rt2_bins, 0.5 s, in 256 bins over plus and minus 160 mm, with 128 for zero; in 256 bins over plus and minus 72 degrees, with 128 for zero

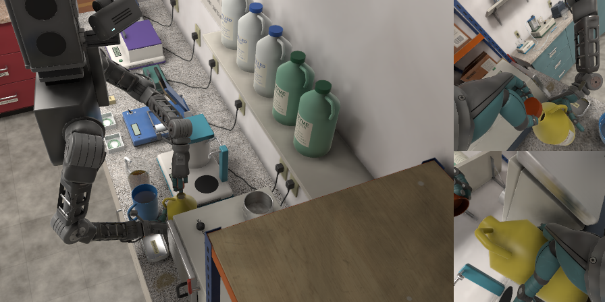R 326 -100 123, 77 63 -7, 64 -77 1, 96, tips 15 -33 110, 21 127 109, 4 127 111, -12 128 107. L 328 -100 311, 0 0 -100, 16 99 0, 37, tips 14 -20 124, 24 -72 125, 5 -72 125, -11 -43 56. Base. Camera 210 -1379 1813, 16 68 -72, 98 -21 2

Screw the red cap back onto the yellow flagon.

0 128 128 128 128 128 128 0 128 128 128 128 128 128 128 128 128 128 128 128 133 123 103 128 128 128 197 128 128 128 128 128 128 128 128 128 128 128 128 128 128 128
